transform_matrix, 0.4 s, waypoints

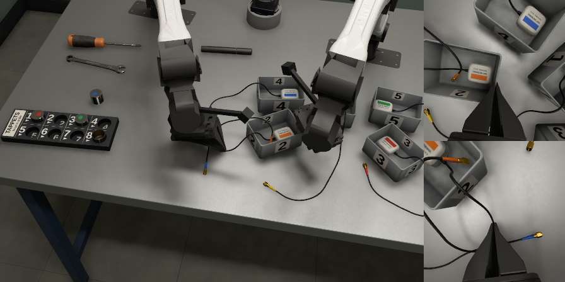R 508 34 14, 1 28 -96, 99 12 4, 2. L 416 188 49, -20 -17 -97, -65 76 0, 2. Camera 1133 224 851, -59 -20 -78, -32 95 -1
right matrix: -0.131 0.991 0.006 0.508 0.951 0.124 0.285 0.034 0.282 0.043 -0.959 0.014; gripper: 0.002
left matrix: -0.737 -0.646 -0.198 0.416 -0.623 0.763 -0.170 0.188 0.262 -0.002 -0.965 0.049; gripper: 0.002

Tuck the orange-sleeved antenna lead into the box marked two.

right matrix: -0.139 0.990 0.038 0.515 0.948 0.122 0.293 0.036 0.285 0.077 -0.955 0.014; gripper: 0.000
left matrix: -0.736 -0.647 -0.197 0.416 -0.624 0.762 -0.171 0.188 0.261 -0.003 -0.965 0.049; gripper: 0.000
